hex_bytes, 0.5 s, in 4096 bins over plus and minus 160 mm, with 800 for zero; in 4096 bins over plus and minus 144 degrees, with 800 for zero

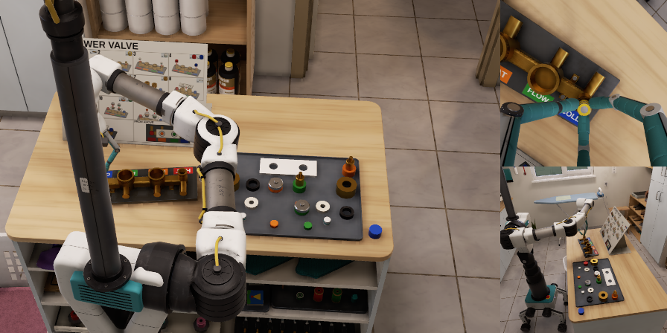R -394 1412 1286, 1 100 -1, -99 1 -13, 13, tips 0 -13 199, 12 7 199, -10 6 199. Base. Camera 1495, 1 74 68, 100 -1 0

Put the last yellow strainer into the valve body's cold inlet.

7F67FD815800800800FFC800800800800800800800800800800800800
